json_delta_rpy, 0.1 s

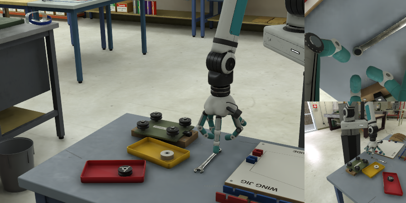R 452 200 48, 0 0 -100, 71 -71 0, 34, tips 0 -25 133, 113 -36 129, 15 20 132, -14 21 133, -113 -37 129. Base. Camera 965 1485 690, -21 -91 -35, -97 24 -4

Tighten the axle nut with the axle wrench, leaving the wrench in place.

{}
